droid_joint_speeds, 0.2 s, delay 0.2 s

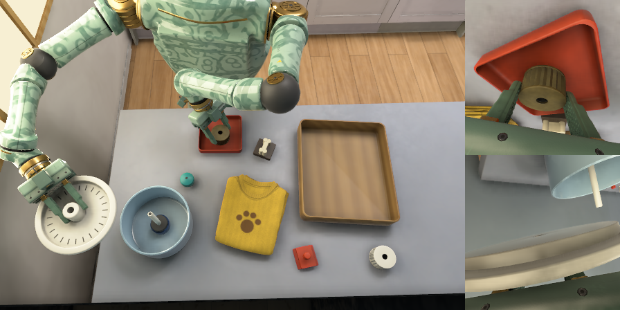R joints 93 47 -69 74 134 -47 -33, 731 -206 196, 58 74 -34, -79 61 1, 38. L joints 120 5 -111 124 -128 115 -42, 377 79 33, 24 42 -87, -87 50 0, 59. Torso joints 205. Base. Camera 861 208 937, -41 -8 -91, -16 99 -1

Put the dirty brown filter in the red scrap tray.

[0.00, 0.00, 0.00, -0.01, 0.00, 0.00, 0.00, 0.71, -0.01, 0.00, -0.01, -0.02, 0.00, -0.01, -0.01, 0.17, 0.000, 0.000, 0.000, 0.00]
